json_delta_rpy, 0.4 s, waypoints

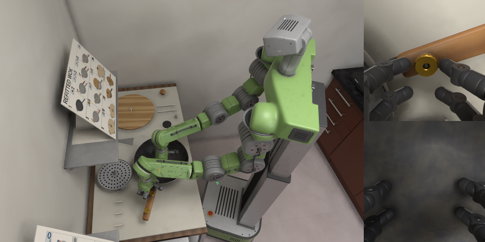R 490 148 31, 1 1 -100, -28 96 1, 70, tips 18 -43 146, 18 43 147, -18 43 146, -18 -43 147. L 485 355 104, 0 0 -100, 27 96 0, 30, tips 18 23 146, 18 -23 147, -18 -21 146, -18 21 146. Base. Camera 200 825 1327, 16 -61 -78, -96 -29 2

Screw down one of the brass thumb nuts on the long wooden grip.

{"right": {"position": {"x": -2.2, "y": -2.2, "z": -12.8}, "rotation": {"roll": -0.2, "pitch": 0.5, "yaw": 0.0}, "grip": 0.55, "thumb": {"thumb_x": -0.2, "thumb_y": -0.4, "thumb_z": 0.2}, "index": {"index_x": 0.0, "index_y": -1.0, "index_z": 0.0}, "middle": {"middle_x": 0.0, "middle_y": 0.1, "middle_z": 0.1}, "ring": {"ring_x": 0.0, "ring_y": 3.0, "ring_z": 0.0}}, "left": {"position": {"x": -1.6, "y": 16.8, "z": -0.9}, "rotation": {"roll": 0.2, "pitch": 0.3, "yaw": 54.0}, "grip": 0.24, "index": {"index_x": 0.0, "index_y": -0.1, "index_z": -0.1}, "middle": {"middle_x": 0.0, "middle_y": -2.0, "middle_z": 0.3}, "ring": {"ring_x": 0.0, "ring_y": 1.0, "ring_z": 0.3}}}
